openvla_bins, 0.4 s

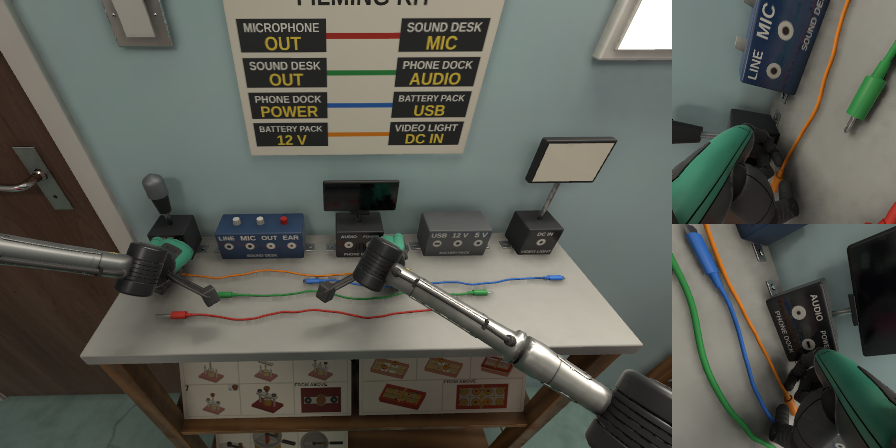R 122 107 663, 49 57 65, -20 -66 73, 8, tips 17 31 106, 18 64 108, 6 44 75, -10 40 66, -21 39 60. L -342 113 656, -50 57 65, -18 67 -72, 7, tips 17 -31 105, 18 -64 108, 6 -43 75, -10 -40 66, -21 -39 59. Base. Head 0 34. Camera 499, 0 -78 -63

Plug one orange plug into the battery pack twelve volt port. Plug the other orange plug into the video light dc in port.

129 130 126 126 137 139 29 129 127 129 128 128 128 128 128 128 128 128 128 128 128 128 127 129 126 127 118 117 30 128 129 128 128 128 128 128 128 128 128 128 128 128 128 128 128 128 128 128 128
